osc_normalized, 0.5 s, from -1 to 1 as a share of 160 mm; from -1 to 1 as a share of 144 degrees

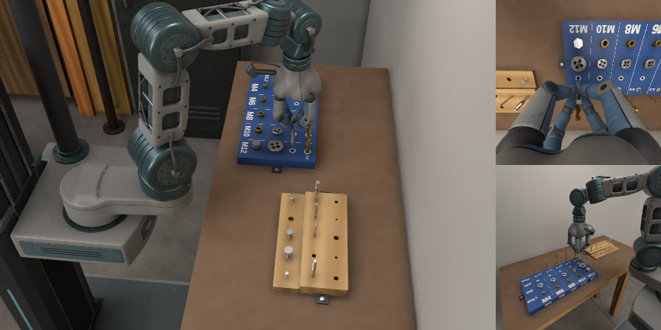R 484 207 119, 0 0 -100, 70 71 0, 7, tips 0 -13 157, 14 0 157, 0 13 157, -12 0 158. Base. Camera 510 -789 980, -9 70 -71, 99 12 -2

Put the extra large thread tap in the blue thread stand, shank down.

[0.001, 0.001, -0.077, 0.000, 0.000, 0.000, 1.00, 0.000, 0.000, 0.000, 0.000, 0.000, 0.000, 0.000, 0.000, 0.000, 0.000, 0.000, 0.000, 0.000, 0.000, 0.000]
